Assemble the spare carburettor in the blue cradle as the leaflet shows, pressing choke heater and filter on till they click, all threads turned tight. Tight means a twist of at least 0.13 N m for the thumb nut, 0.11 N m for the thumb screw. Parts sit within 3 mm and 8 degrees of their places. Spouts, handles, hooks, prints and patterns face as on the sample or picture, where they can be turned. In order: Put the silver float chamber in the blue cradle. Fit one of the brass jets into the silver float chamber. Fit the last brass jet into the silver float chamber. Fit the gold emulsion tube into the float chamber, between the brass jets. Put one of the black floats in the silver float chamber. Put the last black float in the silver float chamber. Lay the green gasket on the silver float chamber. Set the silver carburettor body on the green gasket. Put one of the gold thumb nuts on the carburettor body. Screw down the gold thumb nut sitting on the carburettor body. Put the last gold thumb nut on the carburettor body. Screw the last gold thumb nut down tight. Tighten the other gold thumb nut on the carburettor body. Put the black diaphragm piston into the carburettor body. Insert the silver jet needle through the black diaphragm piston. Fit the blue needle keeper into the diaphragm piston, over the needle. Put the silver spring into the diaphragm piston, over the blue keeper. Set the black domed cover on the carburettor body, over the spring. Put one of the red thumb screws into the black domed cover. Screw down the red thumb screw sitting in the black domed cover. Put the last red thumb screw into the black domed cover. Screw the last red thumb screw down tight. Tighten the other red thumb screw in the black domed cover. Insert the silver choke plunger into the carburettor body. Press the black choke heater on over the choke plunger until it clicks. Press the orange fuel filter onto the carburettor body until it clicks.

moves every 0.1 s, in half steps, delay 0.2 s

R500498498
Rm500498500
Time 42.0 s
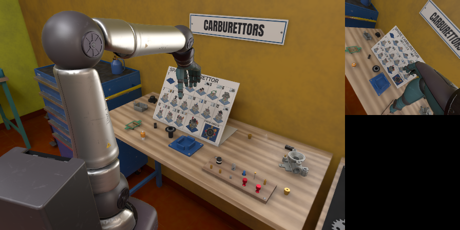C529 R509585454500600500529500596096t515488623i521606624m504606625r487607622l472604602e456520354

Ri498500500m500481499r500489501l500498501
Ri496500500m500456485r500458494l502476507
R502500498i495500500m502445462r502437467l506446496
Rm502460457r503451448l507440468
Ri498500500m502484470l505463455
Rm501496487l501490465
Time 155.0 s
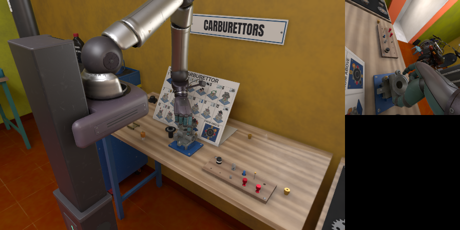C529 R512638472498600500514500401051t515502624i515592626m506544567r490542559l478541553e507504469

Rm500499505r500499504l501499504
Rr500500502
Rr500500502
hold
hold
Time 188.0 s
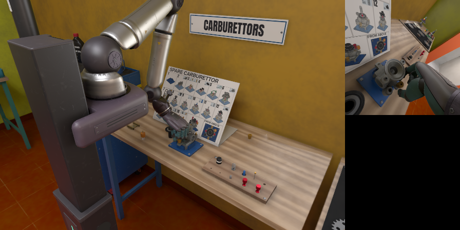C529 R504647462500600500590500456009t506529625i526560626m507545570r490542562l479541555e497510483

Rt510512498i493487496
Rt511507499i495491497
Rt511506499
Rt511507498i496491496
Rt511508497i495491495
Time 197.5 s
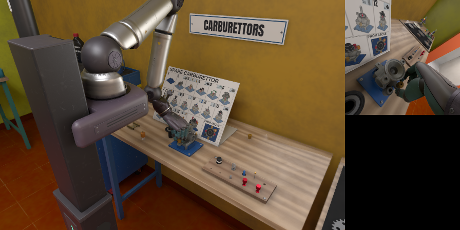C529 R505647463500600500590500456012t515527625i517562626m507545570r490542562l479541555e497510483

R500500498t499509499i501492498
Rt507511499i495489497
Rt510512498i494487496
Rt511507499i495491497
hold
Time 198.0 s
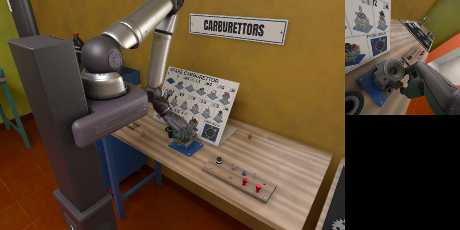C529 R505647462500600500590500456000t504536624i527554625m507545570r490542562l479541555e497510483

Rt511507498i495491496
Ri495491496
Rt511509497
Rt512510497i496490496
Rt511511496i497489495
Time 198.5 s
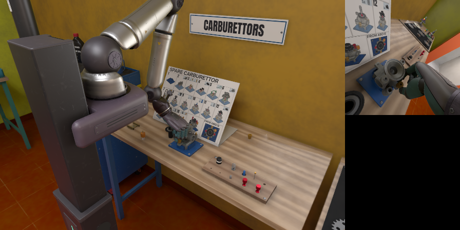C529 R505647462500600500590500456001t508534624i522556626m507545570r490542562l479541555e497510483

Rt510512496i497488495
Rt509513496
Rt504499500i498502500
Rt503496500i499505500
Rt503495500
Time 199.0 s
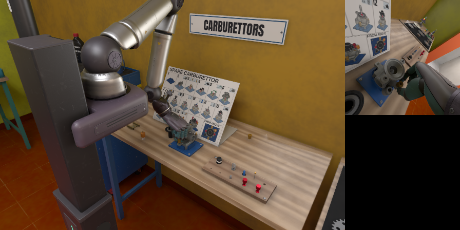C529 R504647462500600500590500456005t514532625i516558625m507545570r490542562l479541555e497511483

Rt498497500i503503500
Rt491500500i508500500
Rt487504500i512497500
Rt489506500i511494500
Rt496508499i504493499
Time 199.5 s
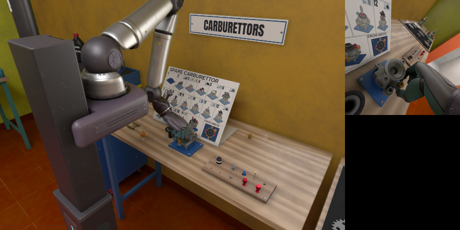C529 R504647463500600500590500456012t513527625i519562626m507545570r490542562l479541555e497510483

Rt504510499i497490498
Rt509512498i493487496
Rt511508499i495490497
hold
Rt510507499i495491497
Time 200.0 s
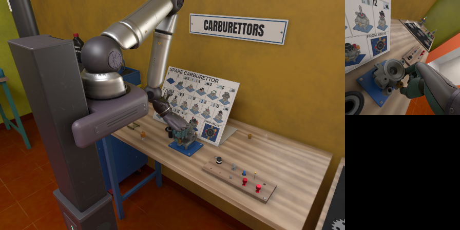C529 R505647462500600500590500456000t505536624i526554625m507545570r490542562l479541555e497510483

Rt510508498i495491496
Rt511508497i495490495
Rt511510496i496490495
Rt511511496i496489495
Ri496489495
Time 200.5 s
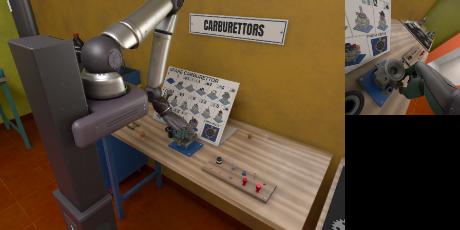C529 R505647462500600500590500456002t508534624i523556626m507545570r490542562l479541555e497510483

Rt509513496i498488496
Rt505499500i498501500
Rt504497500i500503500
Rt503495500i499505500
Rt500497500i501504500
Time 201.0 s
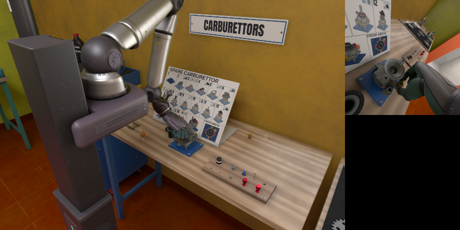C529 R504647462500600500590500456007t515530624i516559626m507545570r490542562l479541555e497511483

Rt493499500i506501500
Rt488503500i511497500
Rt488506500i512494500
Rt493507500i507494500
Rt501509499i500492498
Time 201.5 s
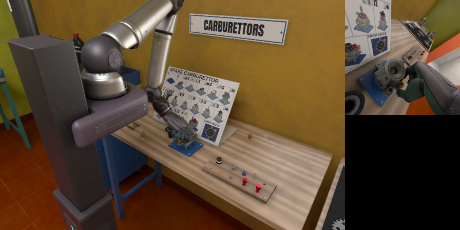C529 R504647463500600500590500456009t508528625i524561626m507545570r490542562l479541555e497510483

Rt507511499i494488497
Rt509512498i493487496
Rt510507499i495491497
hold
Rt511507498i496491496
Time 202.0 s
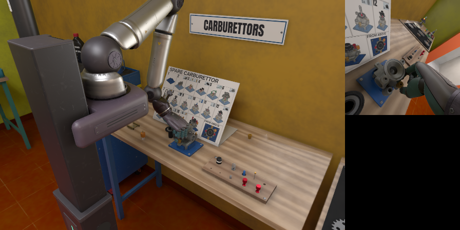C529 R505647462500600500590500456000t505536624i526554626m507545570r490542562l479541555e497510483

Rt511508497i495491495
Rt511509497i495490495
Rt511510496i495490495
Rt511512496
Ri498488496
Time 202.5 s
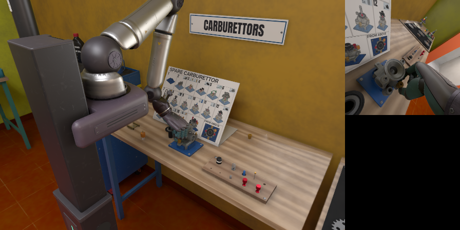C529 R504647462500600500590500456003t509533624i522557626m507545570r490542562l479541555e497511483

hold
Rt503498500i498502500
Rt503495500i499505500
Rt502495500
Rt496498500i504503500
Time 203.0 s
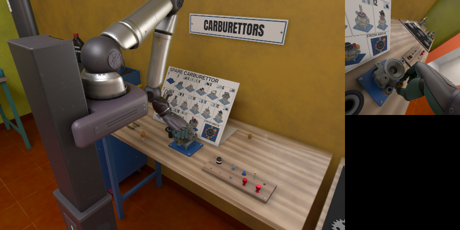C529 R504647462500600500590500456007t515530624i516559626m507545570r490542562l479541555e497511483

Rt490501500i510499500
Rt487505500i512496500
Rt490507500i509494500
Rt497508500i502492499
Rt505511499i496489498
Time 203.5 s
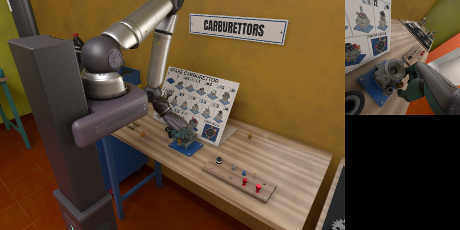C529 R504647463500600500590500456008t505530625i527560626m507545570r490542562l479541555e497510483

Rt510512498i494487496
Rt511507499i495491497
hold
Rt510507498i495491496
Rt510508498
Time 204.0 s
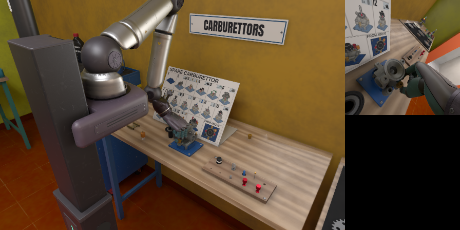C529 R505647462500600500590500456000t506536625i526554626m507545570r490542562l479541555e497510483

R500500498t511509497i495490495
Ri495490495
Rt512511496
Ri497488496
hold
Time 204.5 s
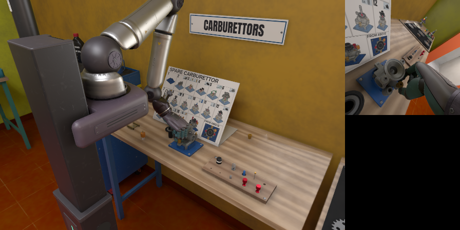C529 R504647462500600500590500456003t510533625i519557626m507545570r490542562l479541555e497511483

Rt504499500i499501500
Rt503496500i500504500
Rt502496500i499505500
Rt499497500i502504500
Rt492500500i507501500
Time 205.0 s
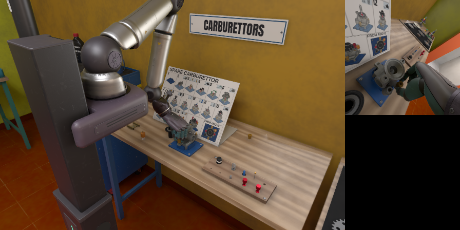C529 R504647462500600500590500456009t516529625i516560626m507545570r490542562l479541555e497511483

Rt488503500i512497500
Rt488506500i511494500
Rt494507499i505493499
Rt502510499i498490498
Rt509512498i494487496
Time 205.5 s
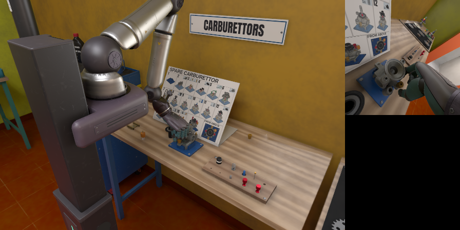C529 R505647462500600500590500456006t504531625i528559626m507545570r490542562l479541555e497511483

Rt510511498i494488496
Rt510507499i495491497
Rt510506499
Rt511507498i495491496
Rt511508497
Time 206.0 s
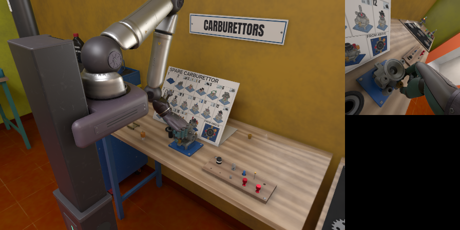C529 R505647462500600500590500456000t506536624i525555626m507545570r490542562l479541555e497511483

Rt511509497i495490495
Rt511510496i496489495
Rt510511496i496489495
Rt509513496
Ri500488496
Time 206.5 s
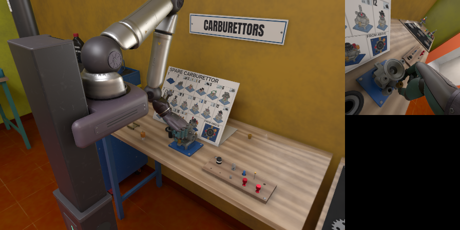C529 R504647462500600500590500456004t512532624i519557626m507545570r490542562l479541555e497511483

Rt503498500i499503500
Rt503495500i499505500
Rt501495500i500505500
Rt495498500i505502500
Rt489502500i510499500
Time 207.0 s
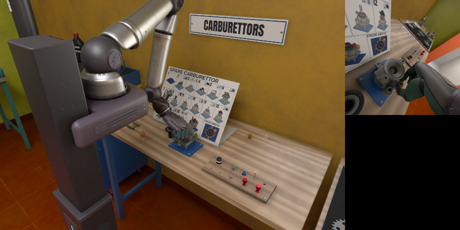C529 R504647462500600500590500456010t516528624i515561625m507545570r490542562l479541555e497511483

Rt487506500i512495500
Rt492507500i508494500
Rt499509500i501492499
Rt507511499i496489497
Rt510512498i494487496
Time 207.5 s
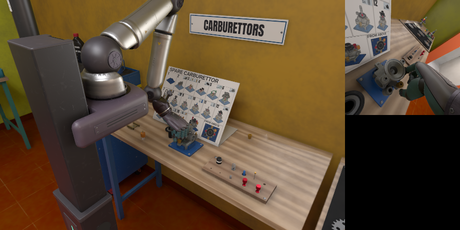C529 R505647462500600500590500456004t503533624i529558626m507545570r490542562l479541555e497511483

Rt511507499i495491497
hold
Rt510507498i495491496
Rt511508498i495491496
Rt511509497
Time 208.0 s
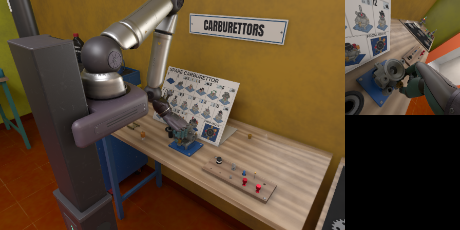C529 R505647462500600500590500456000t507535625i525555626m507545570r490542562l479541555e497511483

Rt511510496i495490495
Rt511511496i496489495
hold
Ri500488496
Rt504499500i499502500
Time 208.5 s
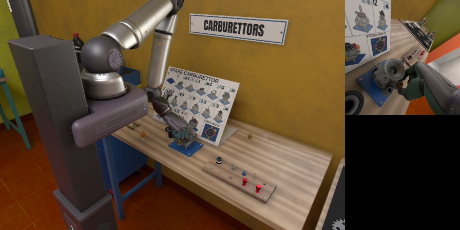C529 R504647462500600500590500456004t512532624i518557626m507545570r490542562l479541555e497511483

Rt503496500i499505500
Rt502495500i499505500
Rt498497500i503503500
Rt491500500i508500500
Rt488504500i512496500
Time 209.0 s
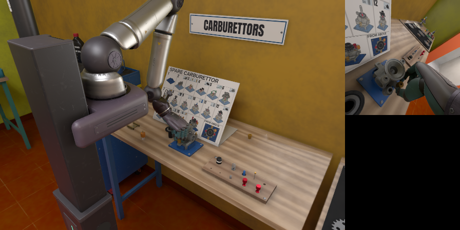C529 R504647463500600500590500456011t516527625i516562626m507545570r490542562l479541555e497511483

Rt489507500i511494500
Rt496508499i504493499
Rt504510499i497490498
Rt509512498i493487496
Rt511508499
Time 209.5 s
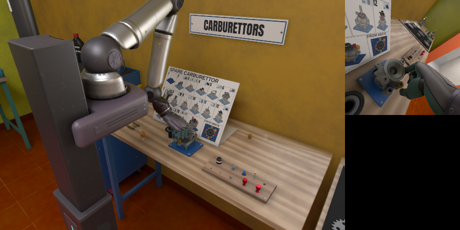C529 R505647462500600500590500456003t503533625i529557626m507545570r490542562l479541555e497511483

Ri495491497
hold
Rt510508498i495491496
Rt511509497i495490495
Ri495490495
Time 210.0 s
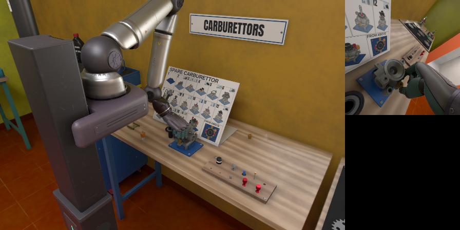C529 R505647462500600500590500456000t507535625i525555626m507545570r490542562l479541555e497511483

Rt511511496
Rt510512496i497488496
Rt509513496i499488496
Rt504499500i498501500
Rt503497500i499503500
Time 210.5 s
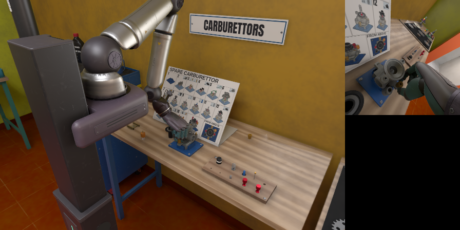C529 R504647462500600500590500456004t513532625i516558626m507545570r490542562l479541555e497511483

Rt503495500i500505500
Rt500497500i501504500
Rt493499500i506502500
Rt488503500i511498500
Rt488506500i512494500
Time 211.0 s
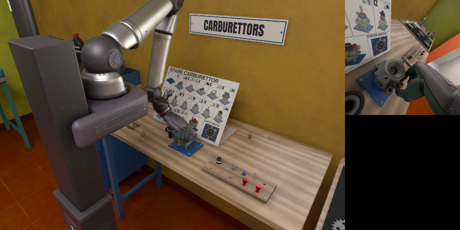C529 R504647462500600500590500456012t516527625i516563626m507545570r490542562l479541555e497511483

Rt493507499i507493499
Rt501509499i499491498
Rt508511499i494488497
Rt510512498i494487496
Rt510507499i495491497
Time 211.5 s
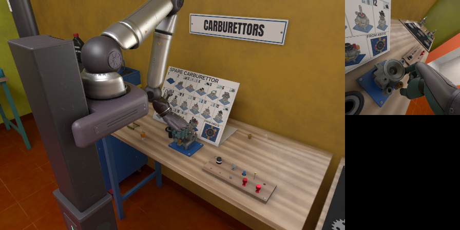C529 R505647462500600500590500456000t504536624i527554625m507545570r490542562l479541555e497511483

Rt510507499
Rt510507498i495491496
Rt511508497i495491495
Ri495490495
Rt511510496
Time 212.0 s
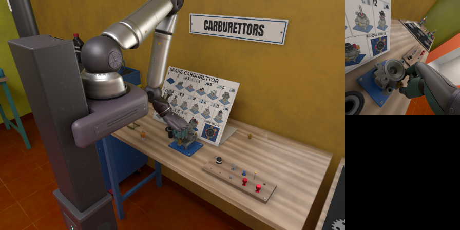C529 R505647462500600500590500456000t507534625i524555626m507545570r490542562l479541555e497511483

Rt511512496i497489496
hold
Ri499488496
Rt504498500i498502500
Rt503495500i499505500
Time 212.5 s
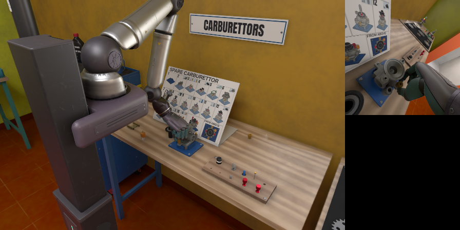C529 R504647462500600500590500456005t514532624i517558626m507545570r490542562l479541555e497511483

Rt502495500
Rt496498500i504503500
Rt490501500i509499500
Rt487505500i512496500
Rt490507500i509494500
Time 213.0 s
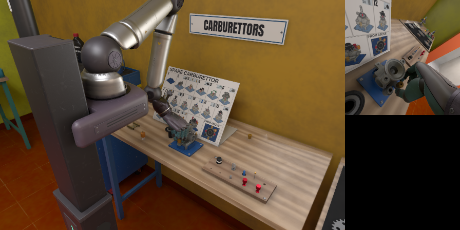C529 R504647462500600500590500456012t514527625i518562626m507545570r490542562l479541555e497511483

R500500498t498508500i503493499
Rt505511499i496489498
Rt509512498i493487496
Rt511507499i495490497
Ri495491497
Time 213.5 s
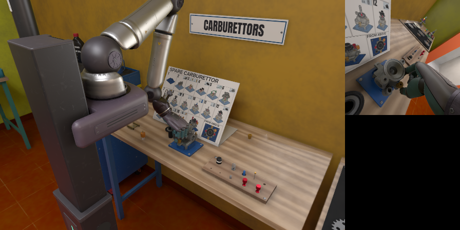C529 R505647462500600500590500456000t505536625i527554626m507545570r490542562l479541555e497511483

Rt510507498i495491496
Rt510508497
R500500498t511509497i496490495
Ri496489495
Rt511511496i496489495
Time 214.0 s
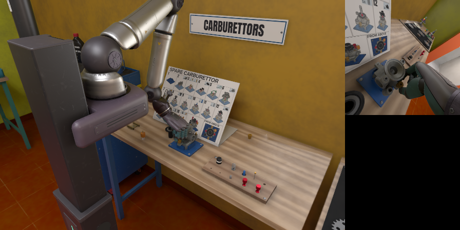C529 R505647462500600500590500456001t508534625i523556626m507545570r490542562l479541555e497511483

Rt510512496
hold
Rt504499500i499501500
Rt503496500i499504500
Rt502495500i499505500
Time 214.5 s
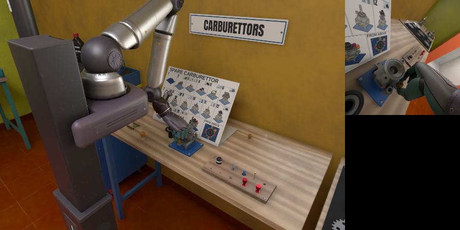C529 R504647462500600500590500456005t515532624i516558626m507545570r490542562l479541555e497511483

Rt499497500i502503500
Rt492500500i507501500
Rt487504500i511497500
Rt488506500i511494500
Rt495507500i506493500
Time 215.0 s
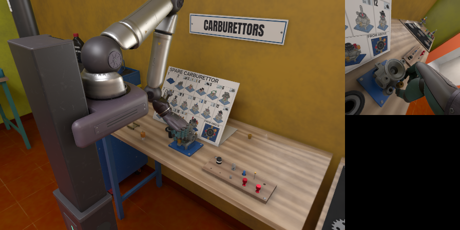C529 R504647463500600500590500456011t511527625i521562626m507545570r490542562l479541555e497511483

Rt503510499i499491498
Rt509512498i494487496
Rt509511498i493488496
Rt510507499i495491497
hold
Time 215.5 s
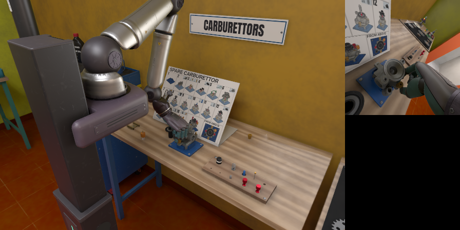C529 R504647462500600500590500456000t506537624i527554625m507545570r490542562l479541555e497511483

Rt511507498i496491496
Rt511508497i495491495
Rt511509497i494490495
Rt511510496
Rt511512496i497489495
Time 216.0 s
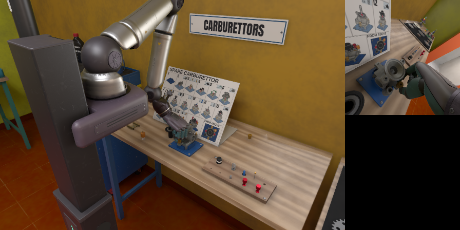C529 R505647462500600500590500456002t508534624i523556626m507545570r490542562l479541555e497511483

Ri498488496
Rt509513496
Rt505498500i499503500
Rt503495500i499505500
Rt501496500i500505500
